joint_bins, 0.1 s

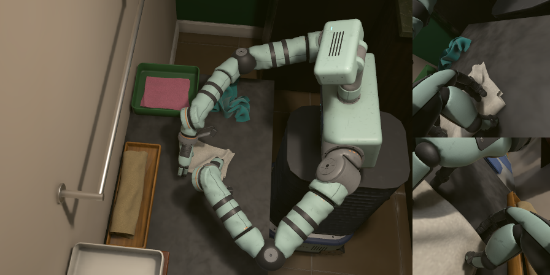R joints 91 13 -64 61 101 -64 -2, 554 162 13, 6 1 -100, 18 98 2, 32, tips 12 18 104, 18 62 105, 3 62 105. L joints 54 63 -38 109 130 -90 -25, 445 177 14, 1 1 -100, 18 98 1, 34, tips 13 -16 104, 18 -62 105, 4 -63 105. Torso joints 183. Base. Camera 444 799 1471, 3 -46 -89, -100 -9 2

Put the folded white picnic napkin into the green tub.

128 128 128 127 128 128 127 107 128 128 128 128 128 128 128 128 128 128 128 128 128 128 128 128 110 128 128 128 128 128 128 128 128 128 128 128 128 128
